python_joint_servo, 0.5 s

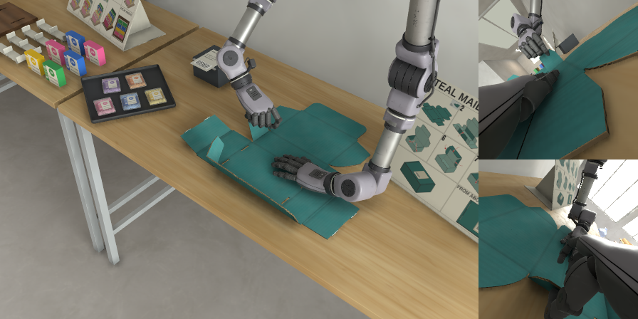R joints -43 14 89 -116 58 58, 60 -158 865, 0 7 -100, 1 100 7, 29, tips 15 16 109, 24 77 109, 5 43 74, -11 40 67, -27 38 60. L joints -16 0 37 -102 63 24, 101 33 767, 0 -41 -91, 1 91 -41, 30, tips 56 -104 74, 30 -144 96, 5 -154 101, -20 -145 95, -44 -122 85. Torso joints 695. Base. Camera 1069 679 1915, -55 -50 -67, -68 73 0
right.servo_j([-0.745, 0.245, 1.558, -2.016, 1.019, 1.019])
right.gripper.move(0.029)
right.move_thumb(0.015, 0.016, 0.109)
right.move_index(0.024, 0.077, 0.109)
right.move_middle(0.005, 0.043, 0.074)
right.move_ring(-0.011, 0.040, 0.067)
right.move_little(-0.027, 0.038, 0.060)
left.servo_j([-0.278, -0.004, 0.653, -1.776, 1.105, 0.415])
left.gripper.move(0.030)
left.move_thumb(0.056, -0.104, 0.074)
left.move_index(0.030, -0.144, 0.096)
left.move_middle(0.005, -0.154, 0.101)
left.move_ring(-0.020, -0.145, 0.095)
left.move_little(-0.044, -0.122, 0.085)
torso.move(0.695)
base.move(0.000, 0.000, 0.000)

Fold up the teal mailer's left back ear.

right.servo_j([-0.722, 0.070, 1.545, -2.193, 1.025, 1.028])
right.move_thumb(0.015, 0.017, 0.108)
left.servo_j([-0.289, -0.013, 0.676, -1.824, 1.035, 0.454])
left.gripper.move(0.015)
left.move_thumb(0.056, -0.104, 0.075)
left.move_index(0.028, -0.130, 0.110)
left.move_middle(0.004, -0.138, 0.115)
left.move_ring(-0.020, -0.145, 0.098)
left.move_little(-0.044, -0.123, 0.084)
